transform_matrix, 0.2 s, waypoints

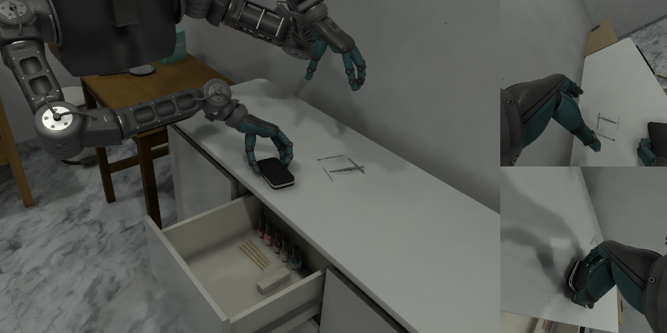R 504 180 238, 58 -10 -81, 17 99 0, 59, tips 15 10 125, 21 84 126, 4 84 126, -12 82 121. L 555 313 453, 4 -1 -100, -91 -41 -3, 96, tips 15 12 123, 21 -106 124, 4 -106 125, -13 -107 122. Camera 1315 -417 906, -69 46 -56, 55 83 0
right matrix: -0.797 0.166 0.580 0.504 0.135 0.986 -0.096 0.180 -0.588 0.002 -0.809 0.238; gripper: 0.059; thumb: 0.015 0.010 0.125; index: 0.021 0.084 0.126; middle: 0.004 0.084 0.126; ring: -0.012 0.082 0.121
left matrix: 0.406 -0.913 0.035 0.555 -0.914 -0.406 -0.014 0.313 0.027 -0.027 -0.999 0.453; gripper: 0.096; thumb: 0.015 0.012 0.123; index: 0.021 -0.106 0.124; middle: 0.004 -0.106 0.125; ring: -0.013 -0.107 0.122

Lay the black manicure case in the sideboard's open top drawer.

right matrix: -0.797 0.166 0.580 0.504 0.135 0.986 -0.096 0.180 -0.588 0.001 -0.809 0.237; gripper: 0.058; thumb: 0.015 0.009 0.125; index: 0.021 0.085 0.126; middle: 0.004 0.083 0.126; ring: -0.012 0.078 0.121
left matrix: 0.405 -0.913 0.035 0.555 -0.914 -0.406 -0.014 0.313 0.027 -0.027 -0.999 0.453
